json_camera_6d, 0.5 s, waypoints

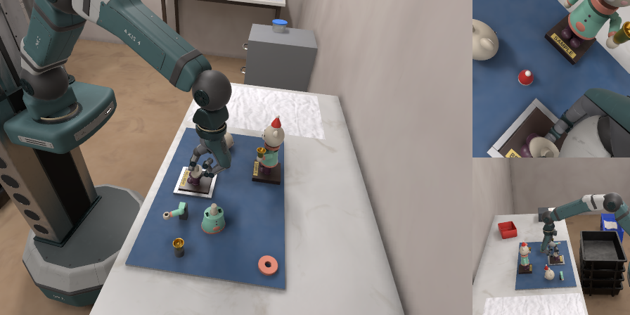R -95 33 710, -65 52 55, 75 56 36, 7, tips 14 30 123, 16 59 124, 6 45 63. Camera 554, 7 -75 -66
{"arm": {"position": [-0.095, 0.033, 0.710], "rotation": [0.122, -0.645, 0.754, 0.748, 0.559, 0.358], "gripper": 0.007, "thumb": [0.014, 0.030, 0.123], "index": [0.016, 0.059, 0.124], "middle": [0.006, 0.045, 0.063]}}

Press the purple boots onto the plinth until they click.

{"arm": {"position": [-0.096, 0.034, 0.709], "rotation": [0.129, -0.647, 0.752, 0.746, 0.563, 0.356], "gripper": 0.030, "thumb": [0.015, 0.014, 0.125], "index": [0.016, 0.079, 0.125], "middle": [0.006, 0.043, 0.067]}}
